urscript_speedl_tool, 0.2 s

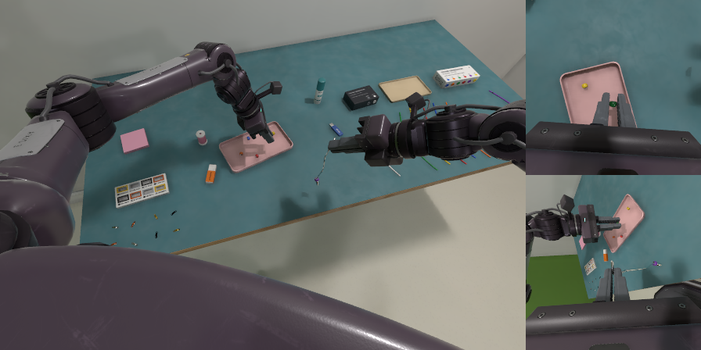R 156 456 345, -69 63 36, 66 75 -4, 3. L 18 611 499, 43 90 2, 15 -5 -99, 11. Camera 1475, 0 86 51, 100 0 0

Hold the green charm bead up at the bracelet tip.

speedl(in_tool([0.000, 0.000, 0.000, 0.00, 0.00, 0.00]), a=5) # right
rq_move(254) # right
speedl(in_tool([0.095, 0.065, -0.051, 0.01, 0.33, -0.58]), a=5) # left
rq_move(235) # left
